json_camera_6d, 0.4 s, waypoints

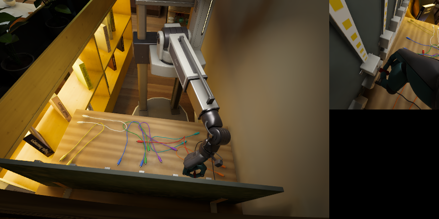R 131 298 719, 18 89 43, -98 10 19, 0, tips 17 36 105, 19 56 104, 7 33 70, -8 28 63, -17 31 56. Base. Camera 899, 9 -58 -81
{"arm": {"position": [0.131, 0.298, 0.719], "rotation": [-0.127, 0.454, -0.882, -0.976, 0.103, 0.194], "gripper": 0.000, "thumb": [0.017, 0.036, 0.105], "index": [0.019, 0.056, 0.104], "middle": [0.007, 0.033, 0.070], "ring": [-0.008, 0.028, 0.063], "little": [-0.017, 0.031, 0.056]}, "base": [0.000, 0.000, 0.000]}

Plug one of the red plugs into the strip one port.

{"arm": {"position": [0.132, 0.299, 0.719], "rotation": [-0.141, 0.452, -0.881, -0.975, 0.090, 0.203], "gripper": 0.000, "thumb": [0.020, 0.058, 0.088], "index": [0.025, 0.034, 0.083], "middle": [0.007, 0.033, 0.070], "ring": [-0.009, 0.029, 0.063], "little": [-0.016, 0.031, 0.057]}, "base": [0.000, 0.000, 0.000]}
